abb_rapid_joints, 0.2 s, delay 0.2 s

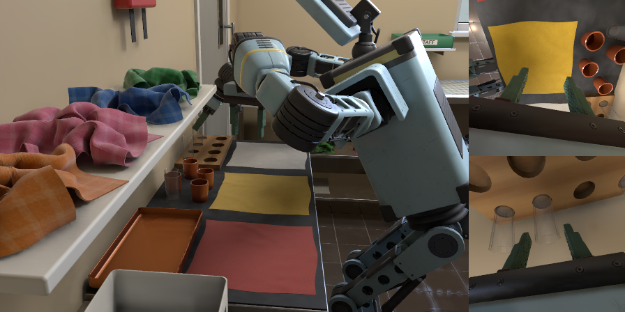R joints 128 2 -99 72 -108 65 -120, 648 80 94, 55 17 -82, -30 96 0, 54. L joints -5 99 63 129 115 -107 -39, 329 372 187, 0 0 -100, 100 1 0, 59. Torso joints 387. Base. Camera -96 1319 498, 41 -84 -34, -90 -44 -1
T_ROB_R: MoveAbsJ [128.1,1.8,-98.7,72.3,-108.2,64.8,-119.8], vmax, fine, tool0;
T_ROB_R: g_MoveTo 53.6;
T_ROB_L: MoveAbsJ [-4.8,99.2,63.1,129.3,115.4,-107.3,-38.9], vmax, fine, tool0;
T_ROB_L: g_MoveTo 59.0;
Set_torso [387.3];
Set_base [0.0,0.0,0.0];

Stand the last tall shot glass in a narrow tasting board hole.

T_ROB_R: MoveAbsJ [133.2,0.3,-97.0,76.1,-106.5,72.8,-110.4], vmax, fine, tool0;
T_ROB_L: MoveAbsJ [-4.9,99.1,63.1,129.2,115.3,-107.3,-39.1], vmax, fine, tool0;
Set_base [-0.1,0.1,0.0];
